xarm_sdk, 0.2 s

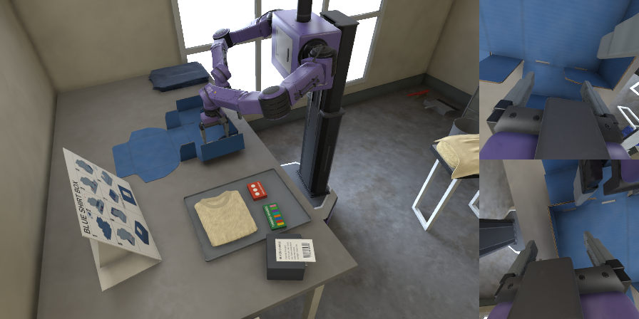R 394 41 100, -5 34 -94, 99 16 1, 94. L 480 136 89, -1 0 -100, -99 -16 1, 94. Base. Camera 593 1207 894, -15 -73 -66, -97 24 -5
right.set_servo_cartesian([394.2, 41.0, 100.4, 179.4, -19.9, 99.5])
right.set_gripper_position(849)
left.set_servo_cartesian([480.1, 136.1, 88.5, 179.7, -0.1, -80.5])
left.set_gripper_position(850)
base.move(0.0, 0.0, 0.0)

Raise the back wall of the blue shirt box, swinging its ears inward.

right.set_servo_cartesian([383.6, 56.9, 35.3, 179.9, -19.9, 99.3])
right.set_gripper_position(850)
left.set_servo_cartesian([480.8, 136.0, 86.3, 179.9, -0.1, -80.5])
